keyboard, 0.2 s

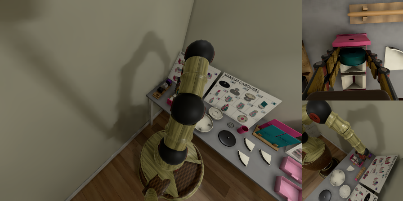R 273 865 667, 0 100 -1, 72 -1 -70, 56. Base. Camera 932, 0 83 55, 100 0 0

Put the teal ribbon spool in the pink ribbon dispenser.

> f6 x4
